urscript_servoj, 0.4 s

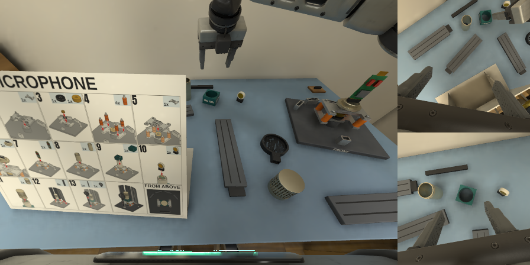R joints 107 19 -92 80 85 -84 55, 560 -52 179, 40 2 -92, 11 -99 2, 73. L joints 135 38 -98 74 121 -103 -3, 464 197 361, 19 -18 -97, -71 -70 0, 110. Torso joints 293. Base. Head 0 50. Camera 117 0 362, 64 0 -77, 0 -100 0
servoj([1.8730, 0.3309, -1.6016, 1.3990, 1.4921, -1.4665, 0.9669]) # right
rq_move(86) # right
servoj([2.3539, 0.6574, -1.7126, 1.2993, 2.1151, -1.7929, -0.0562]) # left
rq_move(0) # left
set_torso([0.293])
set_base([0.000, 0.000, 0.0000])
set_head([0.0008, 0.8717])

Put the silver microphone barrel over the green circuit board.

servoj([1.7634, 0.0387, -1.6195, 0.9925, 1.4878, -1.3543, 0.7376]) # right
servoj([2.3523, 0.6600, -1.7129, 1.3036, 2.1150, -1.7901, -0.0552]) # left
set_torso([0.294])
set_base([0.000, 0.000, 0.0002])
